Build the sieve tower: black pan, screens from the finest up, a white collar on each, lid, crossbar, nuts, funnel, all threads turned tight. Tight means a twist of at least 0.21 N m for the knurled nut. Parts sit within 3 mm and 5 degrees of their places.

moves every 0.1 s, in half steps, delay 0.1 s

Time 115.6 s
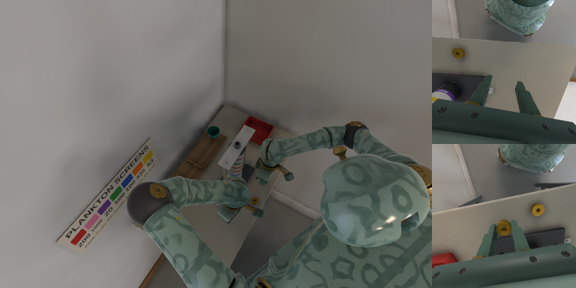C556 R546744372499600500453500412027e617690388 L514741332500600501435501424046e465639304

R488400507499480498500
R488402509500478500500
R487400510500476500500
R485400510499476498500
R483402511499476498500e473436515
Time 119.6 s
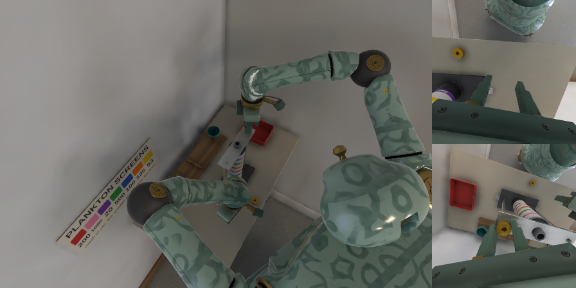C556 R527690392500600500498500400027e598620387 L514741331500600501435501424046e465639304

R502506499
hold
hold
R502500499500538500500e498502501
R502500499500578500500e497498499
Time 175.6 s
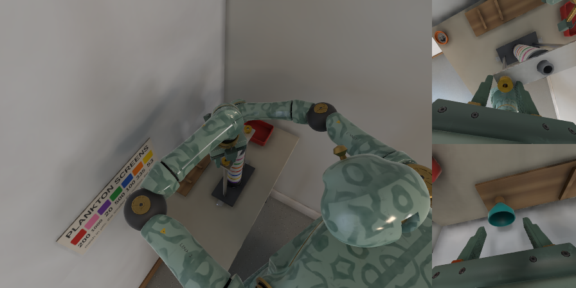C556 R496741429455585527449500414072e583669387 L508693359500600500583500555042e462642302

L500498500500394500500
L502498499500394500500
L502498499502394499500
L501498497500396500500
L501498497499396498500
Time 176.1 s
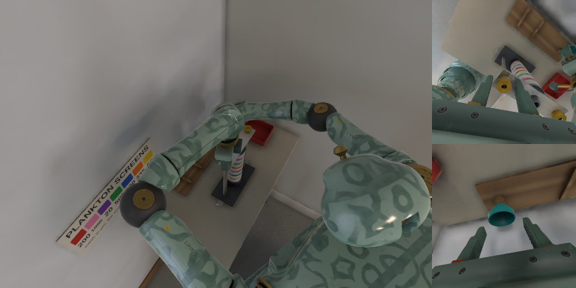C556 R496741429455585527449500414072e583669387 L508693359500600500497500600042e465630301

L500498500499394498500
L500498500500394500500
L502498499500396500500
L502498499502396499500
L502498499501394497500e526456494
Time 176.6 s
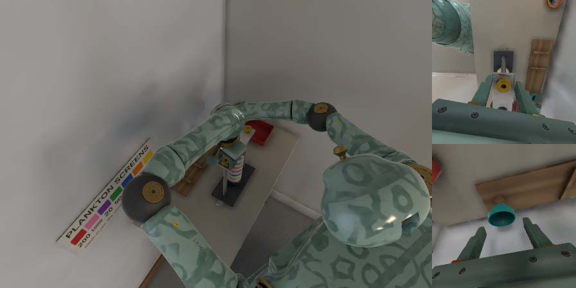C556 R496741429455585527449500414072e583669387 L508693359500600500414500550042e469620300

L502498499499396498500
L502498499499396498500e522474500
L500498500500396500500e506492500
L499498498500394500500e498502501
L499498498499394498500e500500500
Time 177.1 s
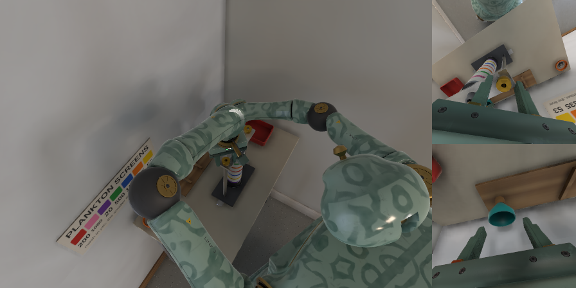C556 R496741429455585527449500414072e583669388 L508692359499600500411499454042e474614299

L501500497499396498500e499500498
L502500499500394500500e497502499
L500498500502394499500e504494499
L500498500502400499500
L502498499500440500500
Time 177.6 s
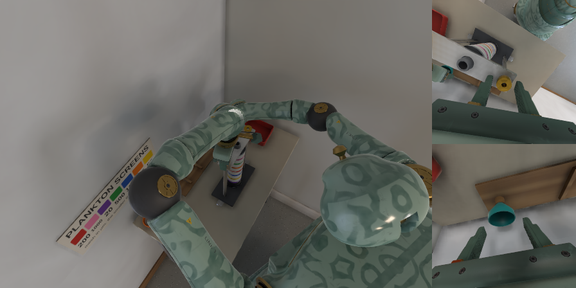C556 R496741429455585527449500414072e583669388 L508693359500600500490500401042e475612299

L502498499500480500500
hold
hold
L501498497500500500479
L501500497
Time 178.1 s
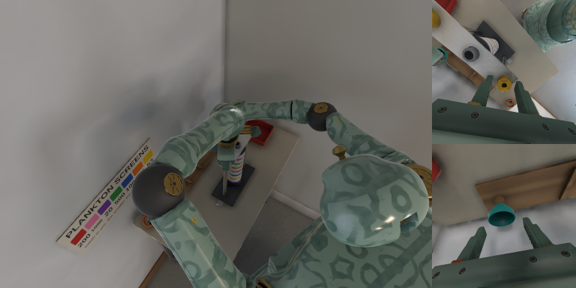C556 R496741429455585527449500414072e583669388 L508692359500600500499500400027e476611299

hold
hold
L499500498500508500500
L499500498500546500500
L499500498500586500500
L499500498500602500500
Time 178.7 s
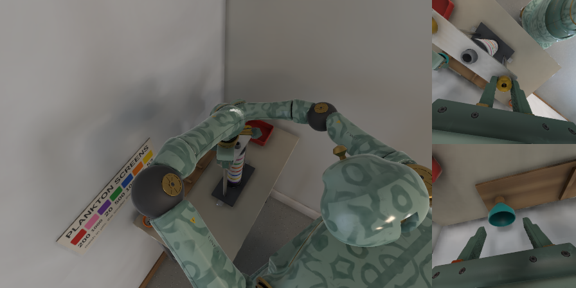C556 R496741429455585527449500414072e583669388 L508692359500600500475500403027e473614299

L499500498501606502500
L499502496501606502500
L499502496501606502500
L499502496498606501500
L499502496498606501500
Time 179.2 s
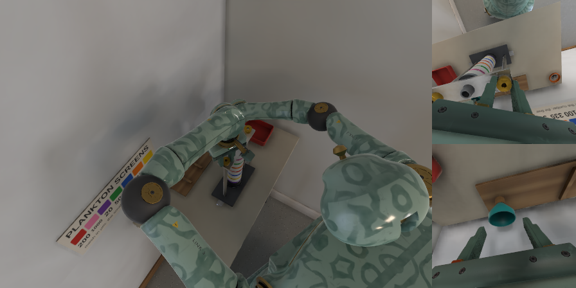C556 R496741430455585527449500414072e583669388 L508692359500600500405500469027e466626300

L498502494501606502500
L498502494501606502500
L498502494499606503500
L498502494499606503500
L496502495499604503500
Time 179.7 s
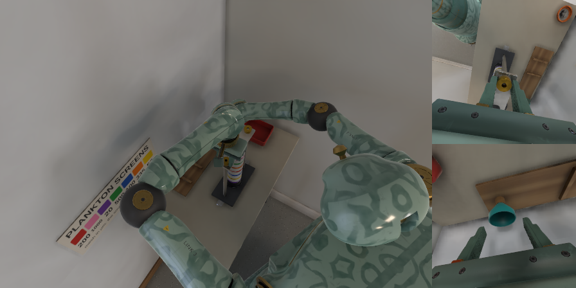C556 R496741430455585527449500414072e583669388 L508692359500600500423500564027e463637302

L496502495499606503500
L496502495501606502500
L496502495501608502500
L496502495501606502500
L496504495499606503500e503546507
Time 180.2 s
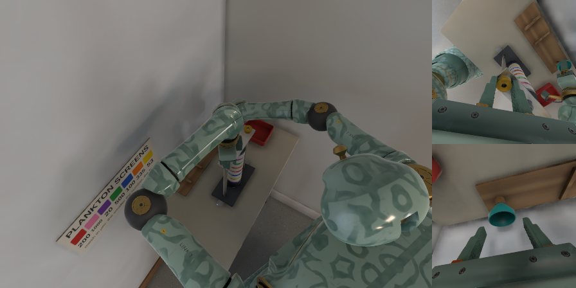C556 R496741430455585527449500414072e583669388 L508692359500600500513500599027e462648303

L498504494499606503500
L498504494500606500500
L498504494500606500500
L498504494498606501500
L498504494498606501500e503520501
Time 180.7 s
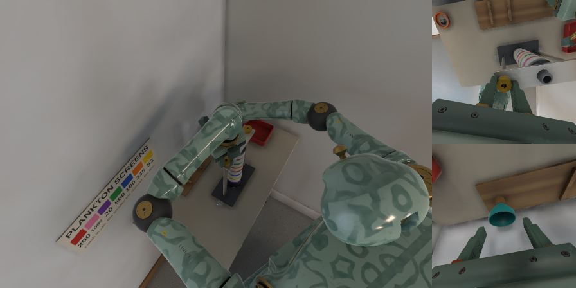C556 R496741430455585527449500414072e583669388 L508692360500600500591500542027e464658305

L498504494500606500500e499506498
L496504495501606502500e496498495
L495504493499606503500e499504498
L495504493499606503500e500504500
L496504495498600501516e500502500
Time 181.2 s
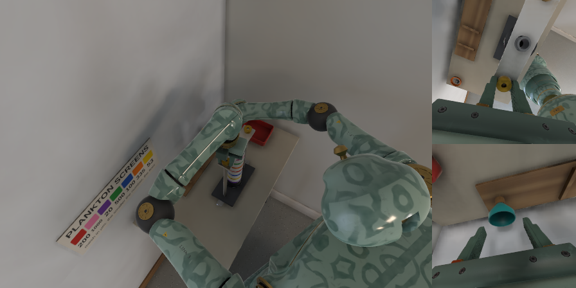C556 R496741430455585527449500414072e583669388 L508692359500600501584500445027e464659305

L498504494498562501500
hold
L502498499
L502498499500492500500
L502498499500456500500
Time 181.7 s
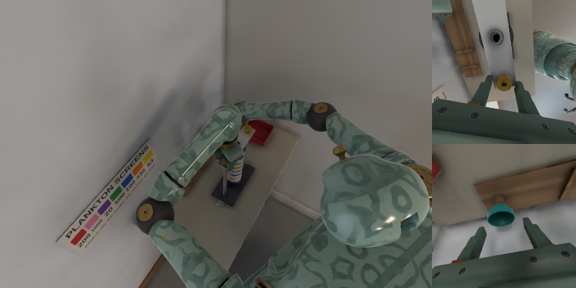C556 R496741429455585527449500414072e583669388 L507693359500600500558500419043e464660305

L502498499500416500500
L500498500500396500500
L500498500500394500500
L500498500502394499500
L502498499502394499500
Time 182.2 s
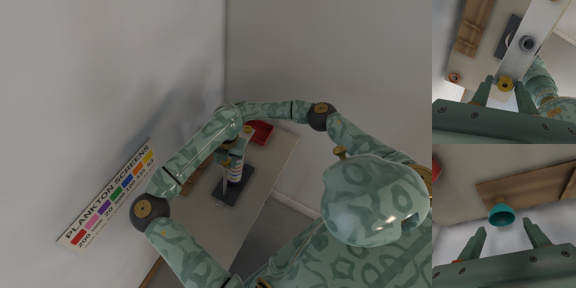C556 R496741429455585527449500414072e583669388 L508693359499600500599501488043e462649303

L501498497499396498500
L501498497499396498500
L500498500500396500500
L500498500500394500500
L502498499500394500500
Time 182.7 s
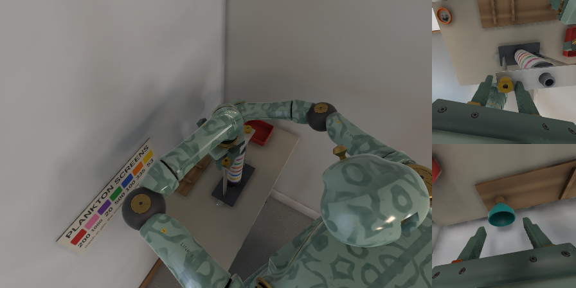C556 R496741429455585527449500414072e583669388 L507693359500600500563500578043e463637302

L502498499500394500500
L502498499502396499500
L502498499501394497500
L501498497499394498500
L500496500500396500500
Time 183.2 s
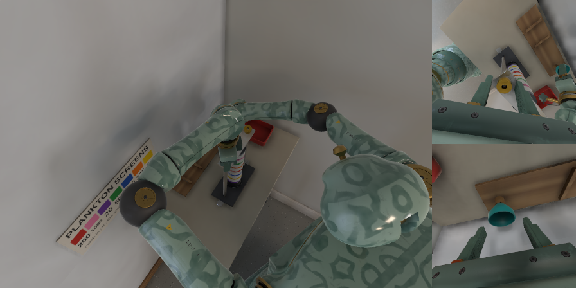C556 R496741429455585527449500414072e583669388 L508693359500600500467500595043e466626300

L500496500500394500500
L502498499499394498500
L502500499499396498500
L500498500500394500500
L502498499502394499500e520470496
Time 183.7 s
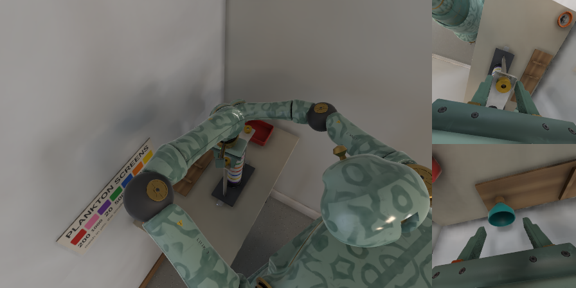C556 R496741429455585527449500414072e583669388 L508693359500600499403500523043e472616300

L501498497501394497500e509484496
L501500497499394498500e501496497
L500498500500396500500e497502499
L500498500500396500500e502498499
L501500497499394498500e500500500
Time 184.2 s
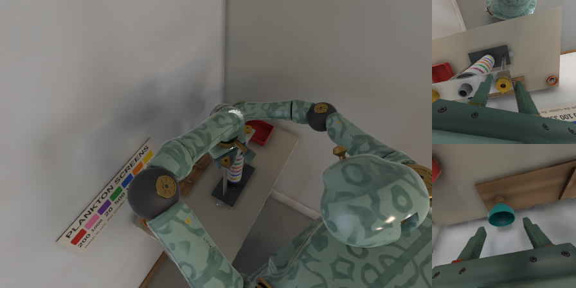C556 R496741429455585527449500414072e583669388 L508693359500600500429500430043e474614299

L502500499501394497500e502496499
L500498500502402499500
L502498499500438500500
L502498499500478500500
hold
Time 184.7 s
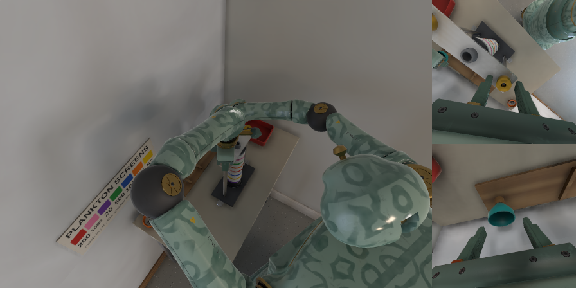C556 R496741429455585527449500414072e583669387 L508693359500600500499500400043e476611299

hold
L501500497500500500477
hold
hold
hold
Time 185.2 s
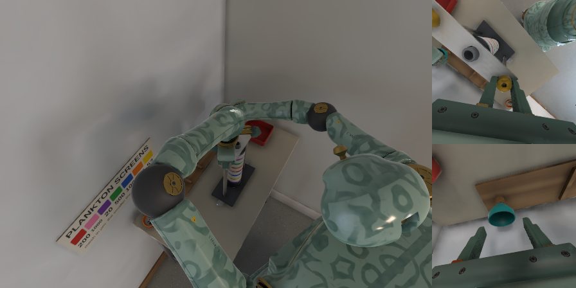C556 R496741429455585527449500414072e583669387 L507693359500600500499500400027e476611299

L501500497500508500493
L501500497500546500500
L501500497500586500500
L501500497498604501500
L500500496498606501500
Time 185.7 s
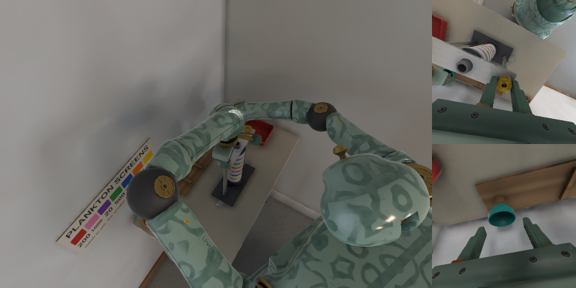C556 R496741429455585527449500414072e583669387 L508693359500600500449500414027e471617300

L500500496500608500500
L500500496500608500500
L500500496501606502500
L500500494501608502500
L498500494498606501500
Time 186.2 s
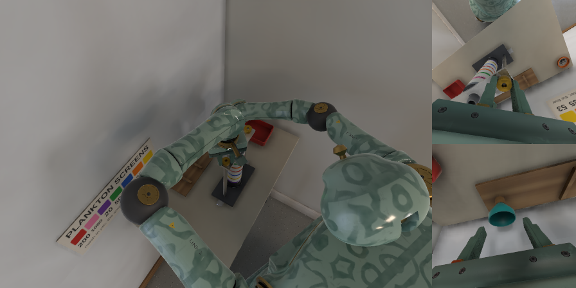C556 R496741430455585527449500414072e583669388 L508693359500600501400500498027e465628301

L498500494498608501500
L498502494499606503500
L498502494501608502504
L498502494501608502500
L498502494499606503500
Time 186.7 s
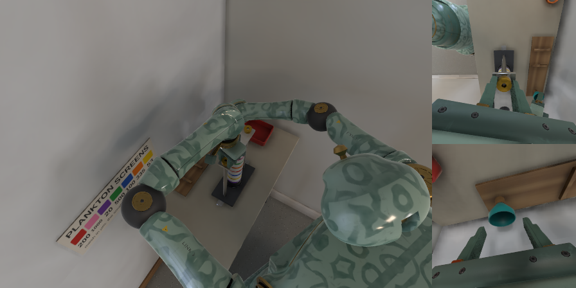C556 R496741430455585527449500414072e583669387 L508693359500600500445500584026e463639302

L496502495499608503500
L496502495499608503500e498548507
L496502495499608503500
L496502495500606500500
L496502495500608500500
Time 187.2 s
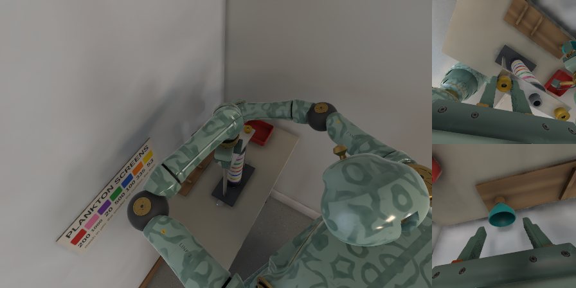C556 R496741430455585527449500414072e583669388 L508693359500600500542500591026e462651304

L496502495501606502500
L496504495501606502500e506546504
L496504495501608502500e506534504
L496504495498608501500e503518501
L496502495498608501500e500506500
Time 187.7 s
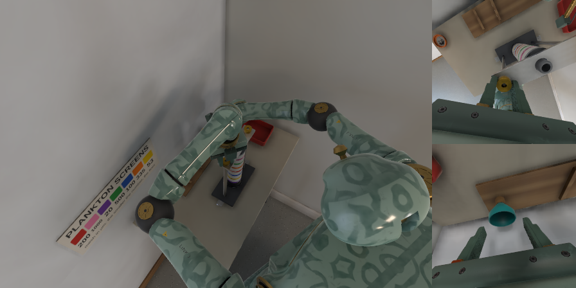C556 R496741429455585527449500414072e583669388 L508693359500600500599500513026e464659305

L496502495501608502500e500502500
L496502495501608502500e497498497
L498504494499606503500e499502498
L498504494499600503516e500504500
L498502494499562503500
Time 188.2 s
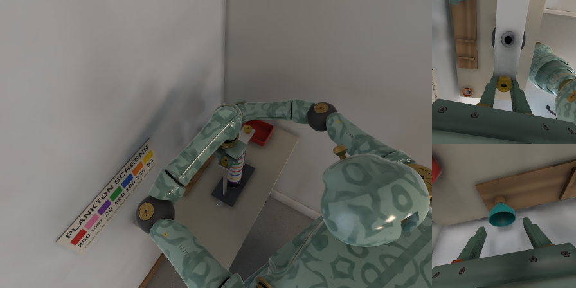C556 R496741429455585527449500414072e583669388 L508693359500600500565500424026e464660305

L498502494498522501500
hold
hold
hold
hold
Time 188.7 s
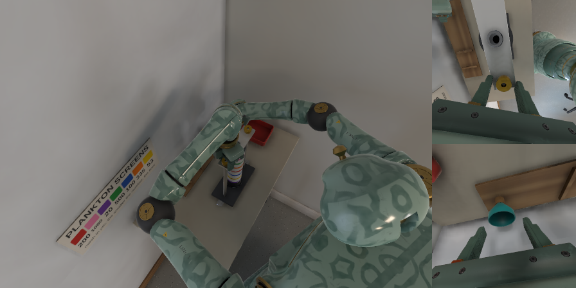C556 R496741429455585527449500414072e583669388 L508693359500600500558500418042e464660305

hold
L500500500500494500500
L500500500500456500500
L499498498500416500500
L502496499503400501500
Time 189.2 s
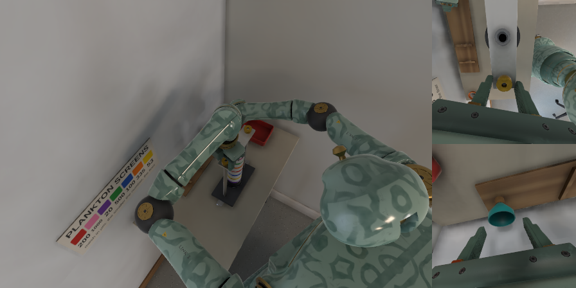C556 R496741429455585527449500414072e583669388 L508693359500600499581500441042e463656305

L502498499503398501500
L500498500500396500500
L500498500499396498500
L502498499501398497500
L501498497502398499500
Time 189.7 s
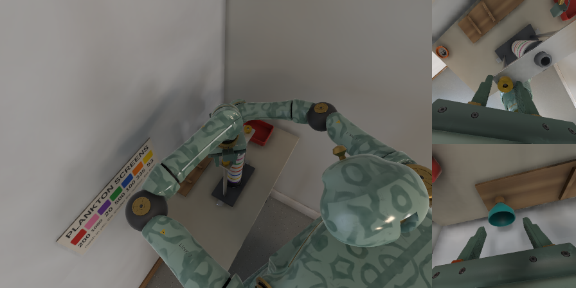C556 R496741429455585527449500414072e583669388 L508693359500600500594500535042e462645303

L499498498500396500500
L500498500499398498500
L502498499499398498500
L502498499500398500500
L502498499500398500500
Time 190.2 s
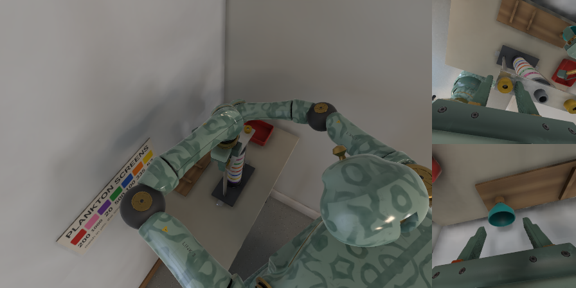C556 R496741429455585527449500414072e583669388 L508693359500600500523500597042e463634301

L502498499500396500500
L502498499499396498500
L500498500499398498500
L500498500500398500500
L502498499500398500500
